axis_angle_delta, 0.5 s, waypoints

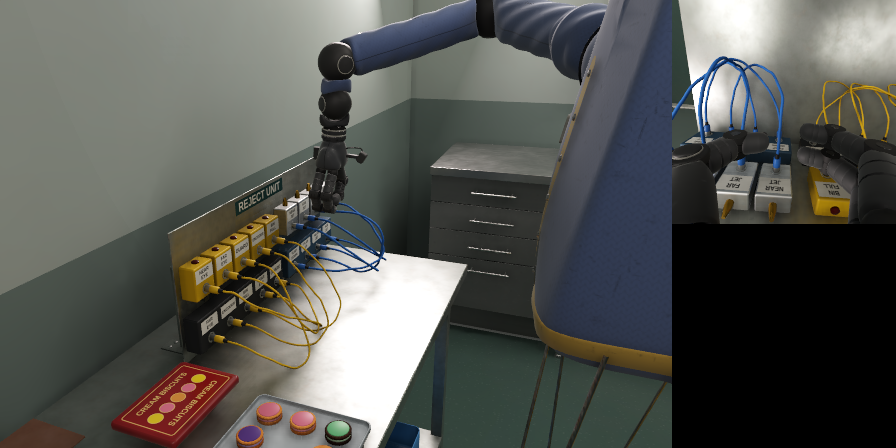R 700 -421 233, 7 0 -100, -3 100 0, 33, tips 0 -29 158, 15 27 160, -15 27 160. Base. Camera 148 821 689, 37 -86 -35, -92 -39 -2

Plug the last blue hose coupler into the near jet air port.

position: -3.8 0.0 5.8; rotation: 0.04 1.00 0.00 1.9; gripper: 12.6; thumb: 0.0 -4.8 1.8; index: 0.0 5.0 1.7; middle: 0.0 5.1 1.7
base: 0.0 0.0 0.0
